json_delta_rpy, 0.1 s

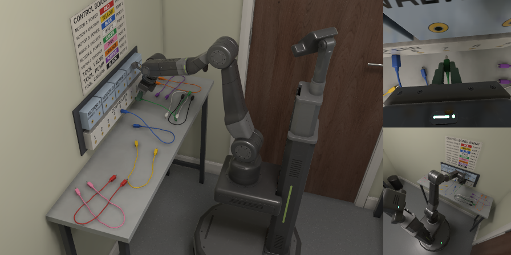R 616 -128 109, 44 0 -90, -1 -100 0, 13. Base. Camera -84 1382 1177, 22 -77 -60, -96 -29 1

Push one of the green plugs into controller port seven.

{"arm": {"grip": 0.00}}
